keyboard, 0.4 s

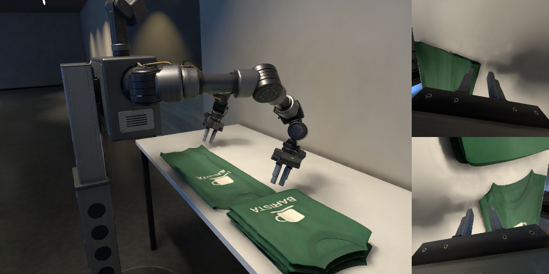R 257 510 1112, -38 91 -17, -82 -42 -38, 32. L -10 509 1696, -38 91 -18, 82 42 38, 32. Base. Camera 555, -1 28 96, 100 4 0

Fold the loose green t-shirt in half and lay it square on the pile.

R> d5 r31 s2 i4 q1 l8 L> d3 r31 w6 i3 e1 l8
